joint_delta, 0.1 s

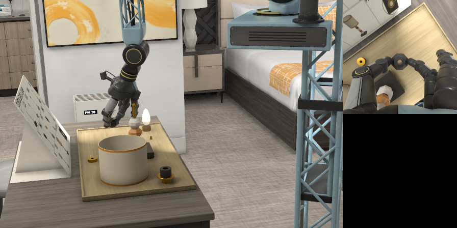R joints -25 57 -10 125 9 -23 111, 629 109 114, 41 -7 -91, -15 -99 0, 39, tips 0 -33 176, 30 100 174, 0 30 178, -30 100 174. Torso joints 769. Camera -217 1822 683, 33 -90 -28, -94 -33 -3

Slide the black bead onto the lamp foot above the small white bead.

R482440497554484502488485t500507498i500497502m500487497r500496501
